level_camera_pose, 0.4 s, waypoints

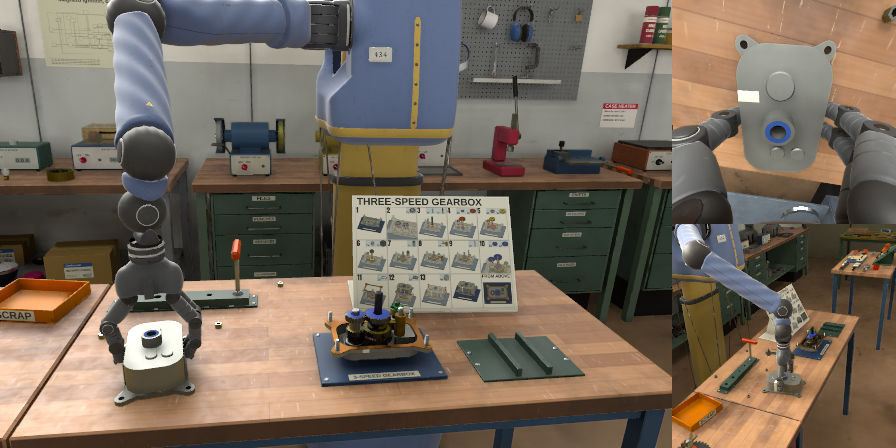R -316 506 805, 0 100 0, 96 0 29, 96, tips 0 -62 176, 15 57 178, -15 56 178. Base. Camera 552, 1 31 95, 100 -2 0
R421627451500600500596500529096t500500500i500500500m500500500 B500500500

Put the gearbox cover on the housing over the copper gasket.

R421627451500600500596500529078t500520499i500486500m500486500
